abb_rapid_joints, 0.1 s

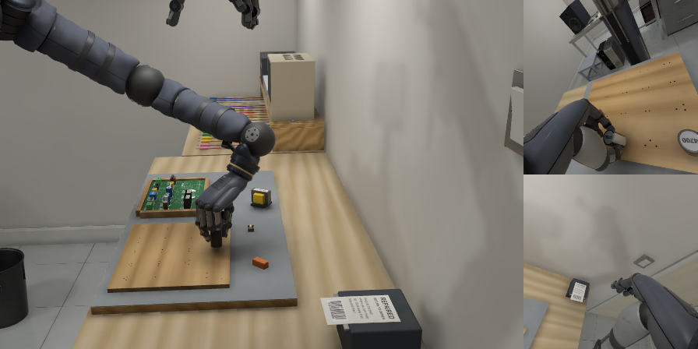R joints 104 12 -74 82 -114 96 -115, 592 12 528, 0 0 -100, 100 0 0, 96, tips 15 -12 123, 21 106 124, 4 106 125, -13 107 122, -28 104 102. L joints 46 37 -58 60 92 -92 -118, 483 265 63, 0 0 -100, 66 75 0, 12, tips 15 -27 124, 15 -64 125, 7 -43 74, -10 -40 66, -21 -39 60. Torso joints 832. Camera 878 -752 585, -26 91 -34, 96 27 -2
T_ROB_R: MoveAbsJ [103.6,12.2,-74.4,82.1,-114.2,96.4,-114.7], vmax, fine, tool0;
T_ROB_R: g_MoveTo 96.0;
T_ROB_R: Set_thumb [15.0,-12.0,123.1];
T_ROB_R: Set_index [21.1,105.6,124.2];
T_ROB_R: Set_middle [4.0,106.3,125.3];
T_ROB_R: Set_ring [-12.5,106.7,121.6];
T_ROB_R: Set_little [-28.1,104.4,102.2];
T_ROB_L: MoveAbsJ [45.6,36.5,-57.8,60.3,92.0,-91.5,-117.6], vmax, fine, tool0;
T_ROB_L: g_MoveTo 11.6;
T_ROB_L: Set_thumb [15.0,-27.0,124.4];
T_ROB_L: Set_index [15.3,-64.0,125.4];
T_ROB_L: Set_middle [6.7,-43.3,73.7];
T_ROB_L: Set_ring [-10.0,-40.4,66.1];
T_ROB_L: Set_little [-21.1,-38.8,59.9];
Set_torso [832.3];

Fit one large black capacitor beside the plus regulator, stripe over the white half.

T_ROB_R: MoveAbsJ [103.7,12.2,-74.4,82.2,-114.2,96.5,-114.5], vmax, fine, tool0;
T_ROB_L: MoveAbsJ [44.1,42.8,-54.9,69.4,95.2,-90.2,-108.5], vmax, fine, tool0;
T_ROB_L: g_MoveTo 0.0;
T_ROB_L: Set_thumb [16.0,-34.6,122.4];
T_ROB_L: Set_index [16.3,-58.3,123.8];
T_ROB_L: Set_middle [6.6,-43.3,70.7];
T_ROB_L: Set_ring [-10.0,-40.4,63.7];
T_ROB_L: Set_little [-20.6,-39.3,57.5];
